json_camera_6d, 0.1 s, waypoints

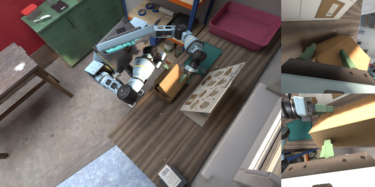R 192 -191 1001, 62 35 70, -51 86 2, 0. L 332 -91 1034, -36 82 44, -77 0 -63, 78. Base. Camera 1841, -12 -41 -91
{"right": {"position": [0.192, -0.191, 1.001], "rotation": [0.592, 0.368, -0.717, -0.509, 0.860, 0.021], "gripper": 0.000}, "left": {"position": [0.332, -0.091, 1.034], "rotation": [0.519, 0.572, -0.635, -0.774, 0.001, -0.633], "gripper": 0.078}, "base": [0.000, 0.000, 0.000]}

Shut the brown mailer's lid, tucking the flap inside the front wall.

{"right": {"position": [0.194, -0.188, 1.006], "rotation": [0.592, 0.368, -0.717, -0.509, 0.861, 0.022], "gripper": 0.000}, "left": {"position": [0.330, -0.093, 1.035], "rotation": [0.491, 0.579, -0.651, -0.790, -0.019, -0.612], "gripper": 0.078}, "base": [-0.001, 0.000, 0.000]}
